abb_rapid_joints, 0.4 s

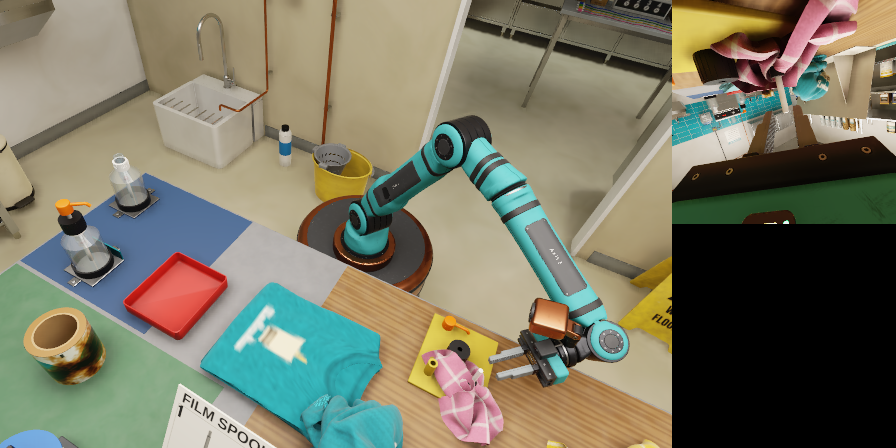R joints -46 24 88 -69 100 117, 726 390 113, 44 -86 -26, 89 46 0, 26. Base. Camera 1221 96 917, -69 -13 -71, -28 96 9
MoveAbsJ [-45.8,24.1,88.4,-68.8,100.5,117.2], vmax, fine, tool0;
g_MoveTo 25.9;
Set_base [0.0,0.0,0.0];

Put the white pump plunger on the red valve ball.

MoveAbsJ [-45.4,24.0,88.8,-68.9,100.1,117.4], vmax, fine, tool0;
Set_base [0.0,-0.2,0.0];
